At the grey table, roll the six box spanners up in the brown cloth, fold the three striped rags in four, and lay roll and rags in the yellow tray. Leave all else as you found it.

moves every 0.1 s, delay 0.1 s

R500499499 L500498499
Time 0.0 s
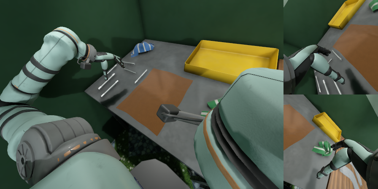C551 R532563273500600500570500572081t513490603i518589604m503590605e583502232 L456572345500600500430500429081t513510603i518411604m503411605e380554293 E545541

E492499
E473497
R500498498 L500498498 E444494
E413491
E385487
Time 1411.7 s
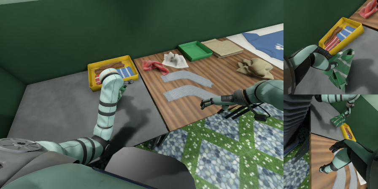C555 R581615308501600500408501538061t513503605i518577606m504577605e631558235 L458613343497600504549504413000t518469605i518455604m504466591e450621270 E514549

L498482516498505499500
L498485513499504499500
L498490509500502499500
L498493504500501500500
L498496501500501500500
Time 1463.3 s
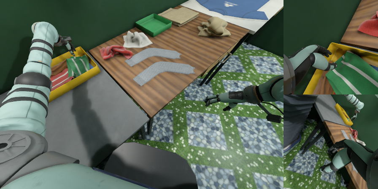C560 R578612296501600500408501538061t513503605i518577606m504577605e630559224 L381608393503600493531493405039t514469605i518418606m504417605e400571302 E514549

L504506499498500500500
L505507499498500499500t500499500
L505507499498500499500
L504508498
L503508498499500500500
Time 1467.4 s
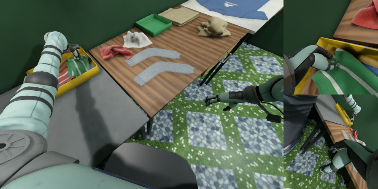C560 R578612296501600500408501538061t513503605i518577606m504577605e630559224 L384621393504599488531488406015t515466604i518449605m504427605e405572304 E514549

Li500510497
Li499509496
Li499509496
Li499509496
Li499509496
hold
Lt501495498i499509496
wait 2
L500497498i499509496
L500496498
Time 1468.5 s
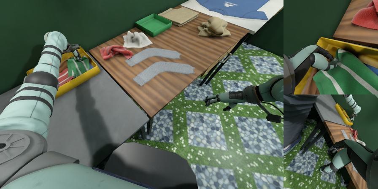C560 R578612296501600500408501538061t513503605i518577606m504577605e630559224 L384621393504599488531488406015t514468605i518455603m504427605e405572304 E514549

L501494497501500500500
L501492497
L500490497502500500500
L501489497502500501500
L501488496502500501500
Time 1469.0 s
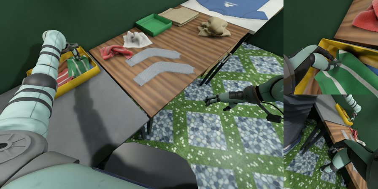C560 R578612296501600500408501538061t513503605i518577606m504577605e630559224 L384617393503599490531490405015t514469605i518456603m504427605e402574302 E514549

L501487495
L502486494502499500500
L502486494
L501485493502499501500
L501485493502499501500
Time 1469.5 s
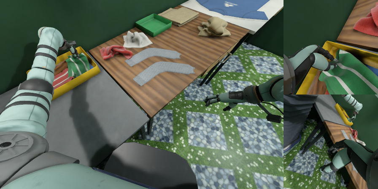C560 R578612296501600499408501538061t513503605i518577606m504577605e630559224 L385611391503600493532493406015t514469605i518456603m504427605e399576299 E514549

L502485494501499500500
L502487495501499500500i499508496
L501491496501499500500
L501494497
L501496498
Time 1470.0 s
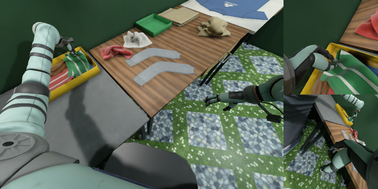C560 R578612296501600499408501538061t513503605i518577606m504577605e630559224 L385605389502600496534496406015t514469605i518456603m504427605e396577296 E514549

hold
hold
L501496497
L502493495501499500500
L503489493
L504486492501498501500
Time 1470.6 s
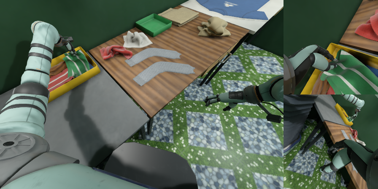C560 R578612296501600499408501538061t513503605i518577606m504577605e630559224 L386604388502600497535496406015t514469605i519457603m504427605e395577295 E514549

L505484491501498501500
L505482489501498500500
L506481489501498500500
L506482489501498500500
L506482489501498500500
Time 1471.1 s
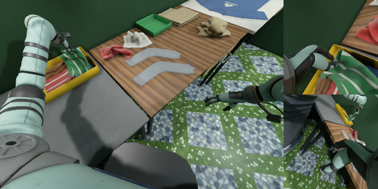C560 R578612296501600499408501538061t513503605i518577606m504577605e630559224 L388595383501600499538499408015t514469605i519457603m504427605e393577292 E514549

L506482488501497501500
L507482488501497501500
L508482487501497500500
L509482487501497500500
L508482487501497501500
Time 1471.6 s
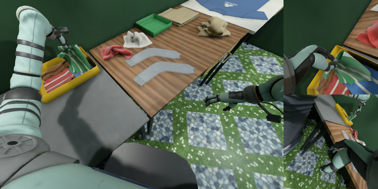C560 R578612296501600499408501538061t513503605i518577606m504577605e630559224 L392586377500600502543501410015t514469605i519457603m504427605e390577290 E514549

L508482486501497501500
L509482486501497500500
L509482486501497500500
L509483486501497501500
L510484486502497502500
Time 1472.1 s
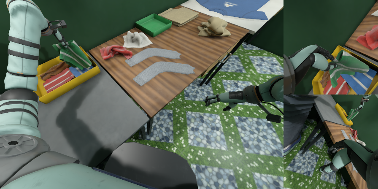C560 R578612296501600499408501538061t513503605i518577606m504577605e630559224 L397577370498600504548504412015t514469605i519457603m504427605e389576289 E514549

L511485485502497502500
L511485485502497501500
L511485485503497501500
L511487486503497501500
L510489488502498501500
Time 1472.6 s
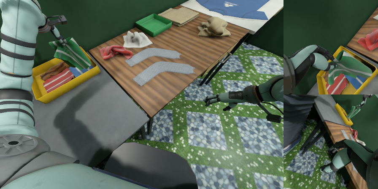C560 R578612296501600499408501538061t513503605i518577606m504577605e630559224 L403569362495599509553510416015t514469605i519457603m504427605e386573288 E514549

L507491491501498501500e492486497
L504493494501499501500e492485497
L502496496
hold
hold
